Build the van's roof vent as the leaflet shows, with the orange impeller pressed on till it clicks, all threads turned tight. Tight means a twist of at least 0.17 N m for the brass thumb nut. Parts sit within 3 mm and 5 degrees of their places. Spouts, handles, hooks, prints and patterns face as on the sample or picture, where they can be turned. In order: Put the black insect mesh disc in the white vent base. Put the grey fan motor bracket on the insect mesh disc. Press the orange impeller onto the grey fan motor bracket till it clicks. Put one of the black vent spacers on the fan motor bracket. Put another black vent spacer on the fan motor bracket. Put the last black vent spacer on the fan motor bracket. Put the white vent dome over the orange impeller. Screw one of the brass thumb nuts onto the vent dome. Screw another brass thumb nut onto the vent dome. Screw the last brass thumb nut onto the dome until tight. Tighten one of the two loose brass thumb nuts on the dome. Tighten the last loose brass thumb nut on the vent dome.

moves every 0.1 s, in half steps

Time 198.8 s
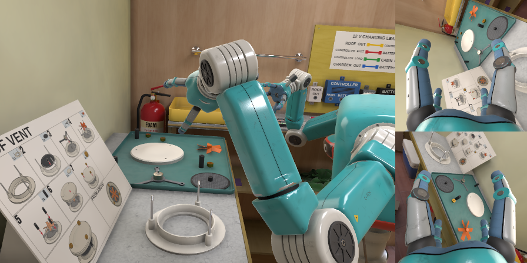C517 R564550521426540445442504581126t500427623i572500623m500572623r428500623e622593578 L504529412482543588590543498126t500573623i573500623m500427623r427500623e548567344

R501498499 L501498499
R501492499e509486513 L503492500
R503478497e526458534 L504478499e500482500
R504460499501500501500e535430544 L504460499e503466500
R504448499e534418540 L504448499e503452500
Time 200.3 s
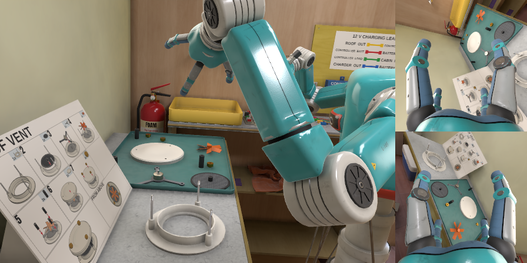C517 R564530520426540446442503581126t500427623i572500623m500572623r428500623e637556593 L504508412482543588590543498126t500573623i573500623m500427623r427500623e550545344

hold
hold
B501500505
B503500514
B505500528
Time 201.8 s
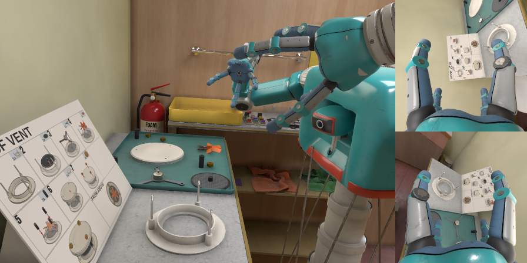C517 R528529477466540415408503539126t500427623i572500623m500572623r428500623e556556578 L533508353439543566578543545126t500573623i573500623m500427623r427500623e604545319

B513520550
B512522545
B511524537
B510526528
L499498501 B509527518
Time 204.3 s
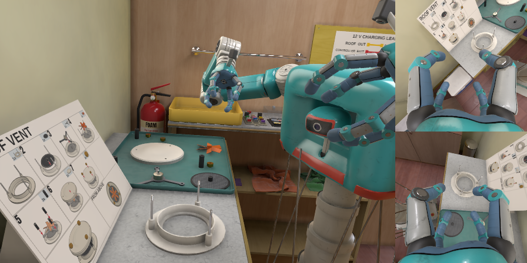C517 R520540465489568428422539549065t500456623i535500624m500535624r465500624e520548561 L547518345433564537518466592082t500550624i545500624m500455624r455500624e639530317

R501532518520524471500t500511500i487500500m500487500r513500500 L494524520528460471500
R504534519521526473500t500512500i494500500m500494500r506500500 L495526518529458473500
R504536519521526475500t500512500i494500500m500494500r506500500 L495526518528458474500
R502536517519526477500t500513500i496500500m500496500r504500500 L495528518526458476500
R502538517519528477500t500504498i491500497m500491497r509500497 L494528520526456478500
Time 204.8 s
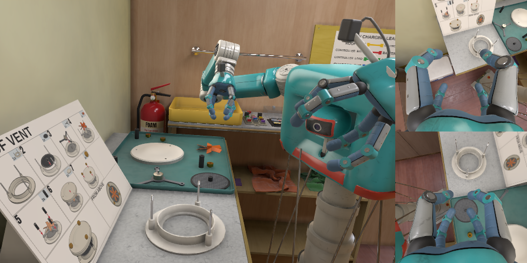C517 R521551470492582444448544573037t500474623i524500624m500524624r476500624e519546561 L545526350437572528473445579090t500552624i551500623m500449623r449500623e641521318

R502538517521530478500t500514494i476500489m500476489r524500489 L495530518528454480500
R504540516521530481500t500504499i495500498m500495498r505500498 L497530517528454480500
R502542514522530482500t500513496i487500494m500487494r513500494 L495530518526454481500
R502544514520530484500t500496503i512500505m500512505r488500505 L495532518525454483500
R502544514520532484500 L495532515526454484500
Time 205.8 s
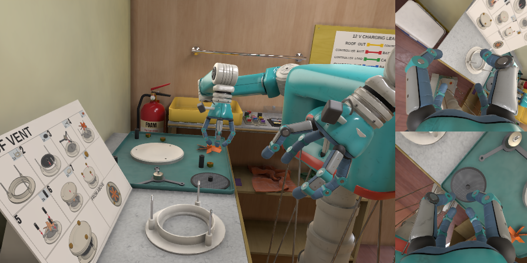C517 R521577478496599484508517598031t500477623i522500623m500522623r478500623e517546556 L542546357443581512418443496090t500552624i551500623m500449623r449500623e634521317

R502552509517518495500e496496490 L497540514525452488500
R501546507516512496500e496498490 L497546514519458488500
R501540507514508498500e499510490 L497554514513466485500
R501536504510504499500 L495558513505480482500
R503528503507502499500 L497554511498492480500
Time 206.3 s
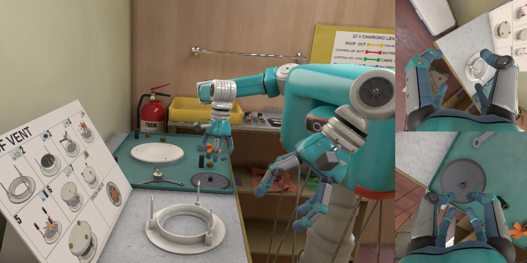C517 R521589480497600497517504598031t500477623i522500623m500522623r478500623e517547553 L541560360452587505417456465090t500552624i551500623m500449623r449500623e626528317

R501516501 L498534507496498487500
L500510503
hold
hold
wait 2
R501496501 L503496500
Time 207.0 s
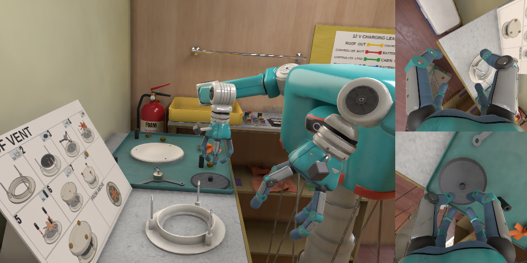C517 R521590481497600498518503598031t500477623i522500623m500522623r478500623e517548553 L540564361455589503416459466090t500552624i551500623m500449623r449500623e622531318

R503494500 L503494500
hold
hold
R501498501
hold
R500502500
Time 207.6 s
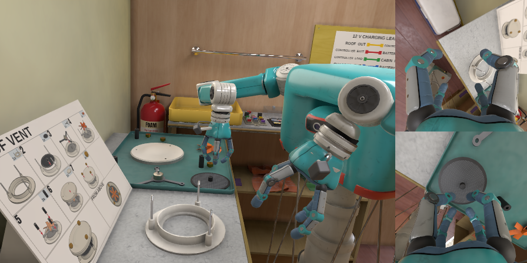C517 R522590481497600498517503598031t500477623i522500623m500522623r478500623e517548553 L541563361455589503416459466090t500552624i551500623m500449623r449500623e622531318

R496510498501500499500
R492524497
R489540494503500497500
R492550494504500499500
R493550495504500499500
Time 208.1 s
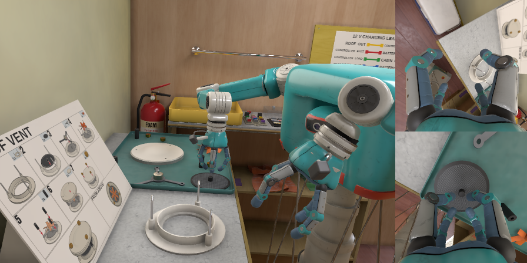C517 R519598480499600500518500598031t500477623i522500623m500522623r478500623e518552552 L541563361455589503416459466090t500552624i551500623m500449623r449500623e622531318

R496542498
R500530500
R501518499
hold
hold
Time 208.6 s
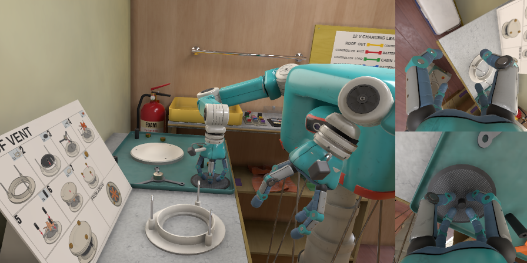C517 R519606479499600501518499598031t500477623i522500623m500522623r478500623e519556551 L541563361455589503416459466090t500552624i551500623m500449623r449500623e622531318

hold
R500498503500498500500t500504500i496500500m500496500r504500500
R500498503500494500500
Rt500504500i496500500m500496500r504500500
Rt500504500i496500500m500496500r504500500
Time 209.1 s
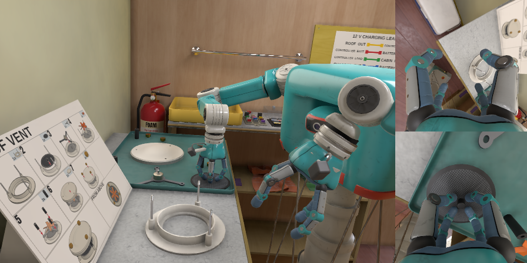C517 R518606480499600501515499599024t500481623i519500623m500519623r481500623e519556551 L541563361455589503416459466090t500552624i551500623m500449623r449500623e622531318

Rt500504500i496500500m500496500r504500500
Rt500504500i496500500m500496500r504500500
Rt500504500i495500500m500495500r505500500
Rt500504500i495500500m500495500r505500500
Rt500504500i495500500m500495500r505500500
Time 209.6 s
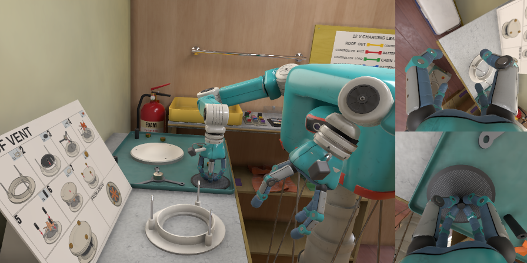C517 R518606479499600501515499599013t500487623i513500623m500513623r487500623e519556551 L541563361455589503416459466090t500552624i551500623m500449623r449500623e622531318

R501496501t500499500i499500500m500499500r503500500
R501492501t500506497i491500495m500491495r509500495
R500484500t500512493i482500489m500482489r518500489
R498464491t500517490i476500484m500477484r523500484
R495444480500498500500
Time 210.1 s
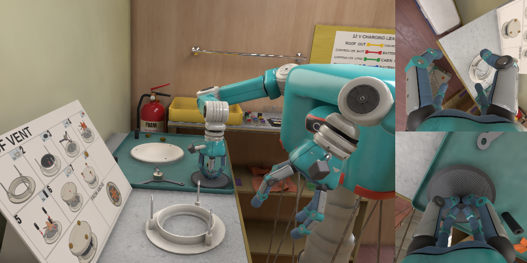C517 R518603479499600501515499599009t500488623i512500623m500511622r489500623e518554551 L541563361455589503416459466090t500552624i551500623m500449623r449500623e622531318

R490430457500494500500m500479486
R484426436500492500500e467444432
R478432414500490500500e470442411
R473442403500486500500
R473454394500484500500
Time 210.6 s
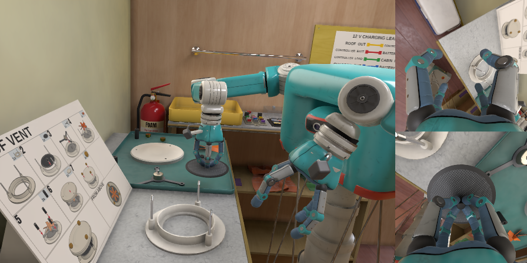C517 R513585460500600501507499600009t500488623i511500623m500511622r489500622e511542532 L541563361455589503416459466090t500552624i551500623m500449623r449500623e622530318

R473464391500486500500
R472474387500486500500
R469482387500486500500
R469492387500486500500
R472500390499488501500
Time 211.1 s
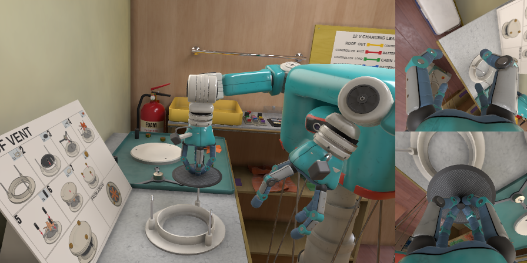C517 R504580430500600502494498600009t500488623i511500623m500511622r489500622e515534501 L541563361455589503416459466090t500552624i551500623m500449623r449500623e622531318

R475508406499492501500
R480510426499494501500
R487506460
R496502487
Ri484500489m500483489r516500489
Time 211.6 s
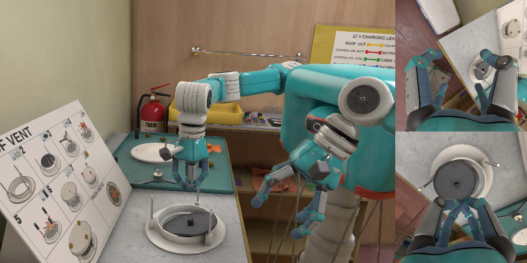C517 R500581414500600501489499599000t500493620i506500620m500506620r494500620e524531482 L541563361455589503416459466090t500552624i551500623m500449623r449500623e622531318

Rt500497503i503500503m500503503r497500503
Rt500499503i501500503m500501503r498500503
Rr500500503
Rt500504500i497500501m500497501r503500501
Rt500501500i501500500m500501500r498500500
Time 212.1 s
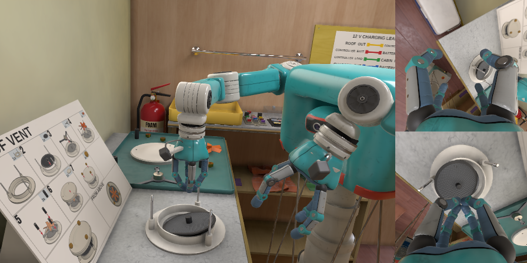C517 R500581414499600501489499599004t500491624i508500623m500509623r492500623e524531482 L541563361455589504416459466090t500552624i551500623m500449623r449500623e622531318

R500502500499500499500t500489500i512500500m500511500r488500500
R500508500496498496500t500486499i515500499m500514499r485500499
R499520501492496491500r488500500
R497530503488494487500i507500500
R499536501485494484500t500498500
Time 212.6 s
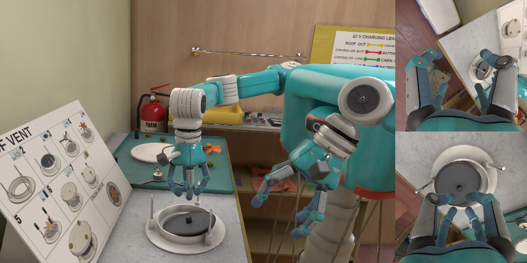C517 R499586414506600495486505599029t500478623i522500623m500521623r479500623e523535484 L541563361455589504416459466090t500552624i551500623m500449623r449500623e622531318

R499538501485494484500
R500540500485494484500
R501540499486494485500
R506538497490496490500
R507532496492498494500
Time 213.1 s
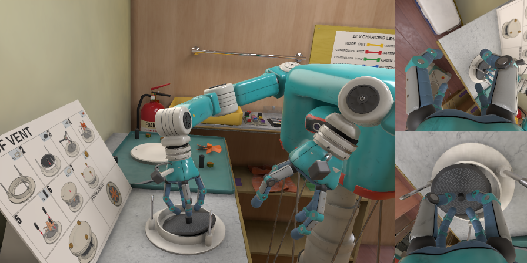C517 R499596414519597485483518597031t500477623i522500623m500522623r478500623e523543486 L541563361455589503416459466090t500552624i551500623m500449623r449500623e622531318

R507526496
R506520497
R504510499
hold
hold
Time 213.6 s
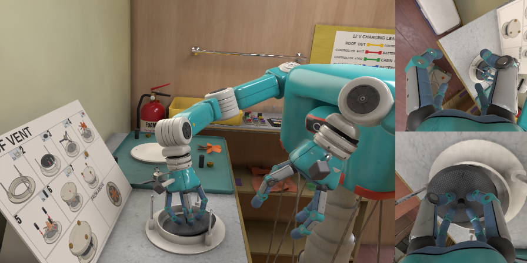C517 R501602413521596482483521596031t500477623i522500623m500522623r478500623e524546486 L541563361455589503416459466090t500552624i551500623m500449623r449500623e622531318

R501496501501502499500t500502500i498500500m500498500r503500500
R503496500501504499500t500505500i496500500m500496500r505500500
R501496499i495500500r505500500
R500498500500502500500t500505500i495500500m500496500r505500500
Rt500505500i495500500m500496500r505500500
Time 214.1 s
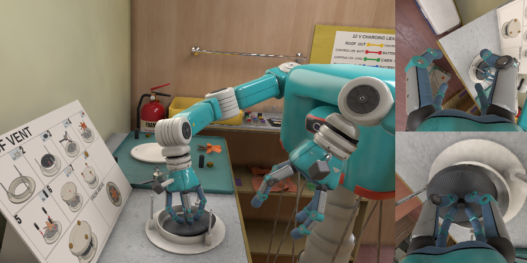C517 R501602413521596483485521597023t500482623i518500623m500519623r482500623e524545486 L541563361455589503416459466090t500552624i551500623m500449623r449500623e622531318

Rt500505500i495500500m500496500r505500500
Rt500505500i495500500m500496500r506500500
Rt500505500i495500500m500496500r506500500
Rt500505500i495500500m500495500r506500500
Rt500500499i500500499m500495500r501500499
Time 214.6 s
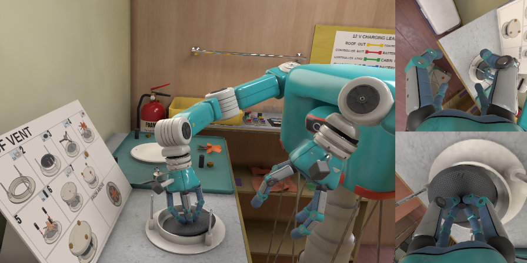C517 R501602413521596483485521597012t500489624i513500624m500514623r488500625e524545486 L541563361455589503416459466090t500552624i551500623m500449623r449500623e622531318

R501496501501500501500t500504497i493500496m500495497r508500495
R500494503503500503500t500511494i484500491m500486492r517500490
R497490503505500509500t500517490i476500485m500479485r524500484
R496490504511500515500t500517490i475500484m500478485r525500483
R498492504516500518500r524500484
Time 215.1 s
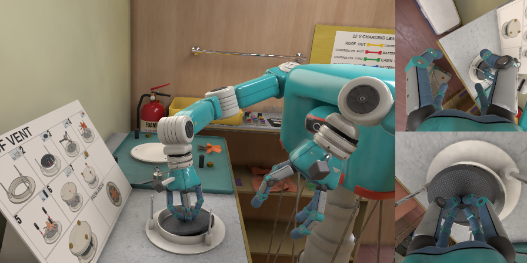C517 R500601413517597485484517597008t500490623i512500623m500512622r490500623e524544485 L541563361455589503416459466090t500552624i551500623m500449623r449500623e622531318

R500496503520500522500m500479486
R500500500519500523500
R503502500515500519500
R503500500510500510500
hold
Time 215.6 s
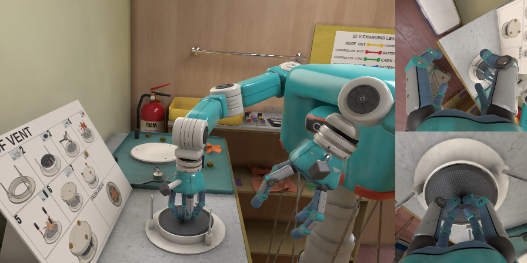C517 R499601414499600501483499599008t500490623i512500623m500512622r490500623e527541480 L541563361455589503416459466090t500552624i551500623m500449623r449500623e622531318

hold
R503500500499500501500
R503504500
R503508500500500503500
R501512501500500503500
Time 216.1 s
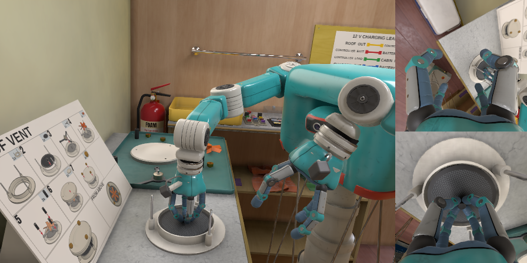C517 R499603414498600501483498599008t500490623i512500623m500512622r490500623e527542480 L541563361455589503416459466090t500552624i551500623m500449623r449500623e622531318

R503512500
R501508501
hold
R500500500
hold
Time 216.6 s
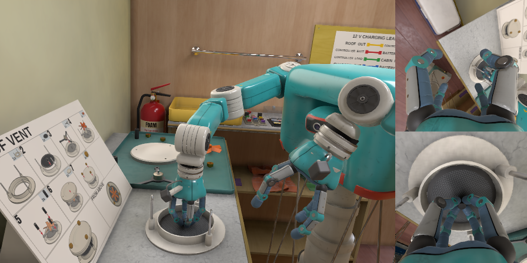C517 R499605414497600501483498599008t500490623i512500623m500512622r490500623e528543480 L541563361455589503416459466090t500552624i551500623m500449623r449500623e622531318

hold
R503496500499504501500t500512493i481499489m501484490r518499489
R503496500499506501500t500504498i493500497m500494497r507500497
R501496501500502500500t500499500i501500500m500501500r499500500
R501494501500496500500t500498500i502500500m500502500r498500500
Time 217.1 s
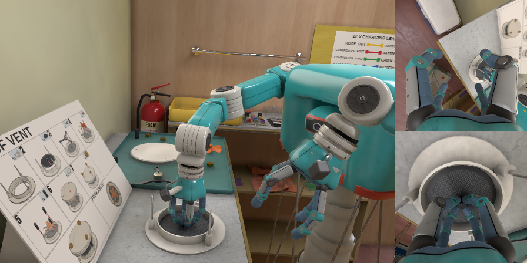C517 R499605414497600501485499599010t500489623i513500623m500513622r489500623e527543480 L541563361455589503416459466090t500552624i551500623m500449623r449500623e622531318

R501482501t500497500i503500500m500503500r497500500
R501466501t500496499i504500499m500504499r496500499
R500438500t500490500i509500500m500509500r490500500
R500416503i507500500m500507501r491500500
R496412520497504503500e470470533
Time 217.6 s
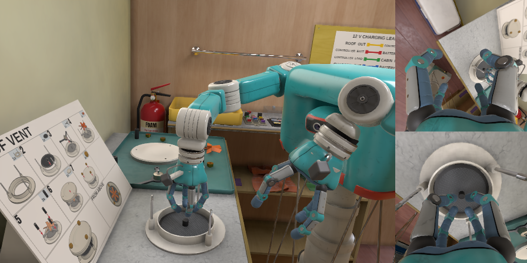C517 R499593414497600500484499599028t500479623i520500623m500521622r481500623e525537482 L541563361455589504416459466090t500552624i551500623m500449623r449500623e622531318

R491424538493510507500
R484450556485522514500
R483474567478532520500
R484490574468540524500
R484498577458546525500
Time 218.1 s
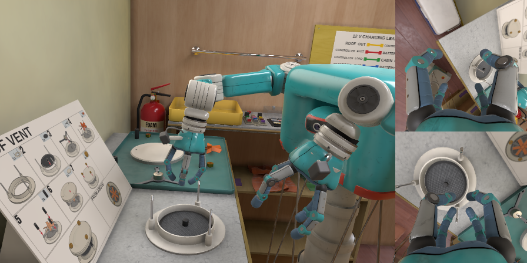C517 R496582427483598489501511599031t500477623i522500623m500522623r478500623e513537507 L541563361455589504416459466090t500552624i551500623m500449623r449500623e622531318

R485504584455554519500
R484508589459558511500
R479512598466564502500
R473518607471570492500
R472526611475572488500
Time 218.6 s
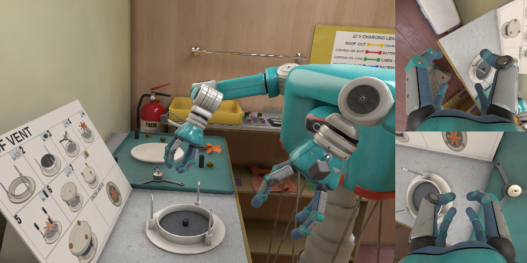C517 R489586453459587472552547571031t500477623i522500623m500522623r478500623e513547540 L541563361455589504416459466090t500552624i551500623m500449623r449500623e622531318

R472532611481570488500
R475532597488556492500
R480528578493538495500
R488516546497520497500
R497506517
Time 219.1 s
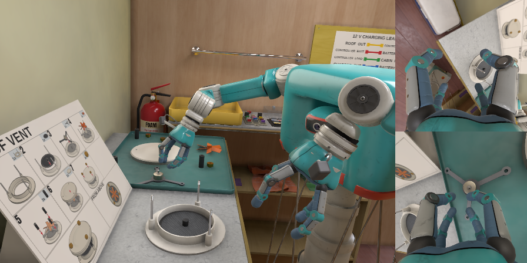C517 R483594476454587481579549536031t500477623i522500623m500522623r478500623e520553557 L541563361455589503416459466090t500552624i551500623m500449623r449500623e622531318

R501498501
hold
Rt500498500i503500500m500503500r497500500
R497500500503500494500t500493500i507500500m500507500r493500500
R490502501506500489500i507500500m500507500
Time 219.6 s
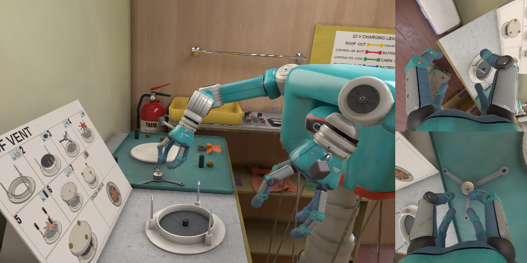C517 R482594477457589482581546537039t500473623i526500623m500526623r474500623e520553557 L541563361455589503416459466090t500552624i551500623m500449623r449500623e622531318

R481508504511500476500
R476514506515500467500
R474520505519500458500
R477526505519500455500
R483528505517500462500
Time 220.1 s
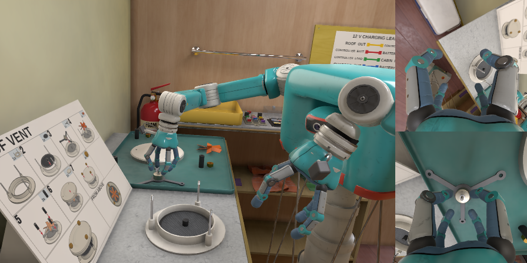C517 R476600478489599496591511541046t500470623i530500623m500530623r471500623e515550546 L541563361455589503416459466090t500552624i551500623m500449623r449500623e622531318

R490530504512500472500
R494524503506500483500
R499520501
R500510500
hold
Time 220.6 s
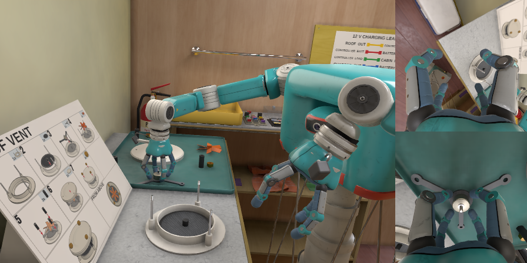C517 R475605479500600501591500541046t500470623i530500623m500530623r471500623e514551540 L541563361455589503416459466090t500552624i551500623m500449623r449500623e622531318

R501498501
hold
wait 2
R500496500500498500500t500505500i495500500m500495500r505500500
R500494500500496500500
R500494500t500505500i495500500m500495500r505500500
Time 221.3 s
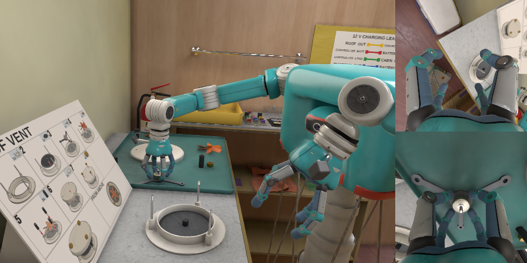C517 R475605479500600500591500542039t500474623i527500623m500527623r474500623e514551540 L541563361455589503416459466090t500552624i551500623m500449623r449500623e622531318

Rt500505500i495500500m500495500r505500500
Rt500505500i495500500m500495500r505500500
Rt500505500i495500500m500495500r505500500
Rt500505500i494500500m500494500r506500500
Rt500501499i498500499m500498499r502500499
